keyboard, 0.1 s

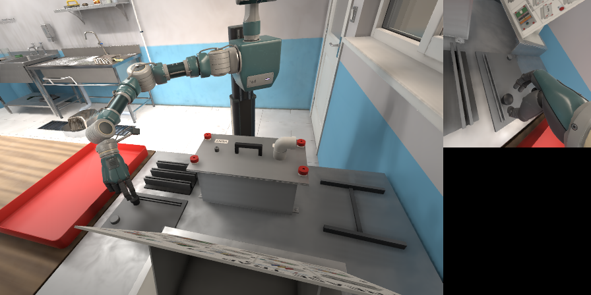R -366 512 498, 0 100 -1, 49 -1 -87, 44, tips 15 17 124, 23 77 125, 6 76 125, -10 40 66, -22 39 60. Base. Camera 587, -5 58 81, 100 9 0

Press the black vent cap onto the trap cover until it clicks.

> f4
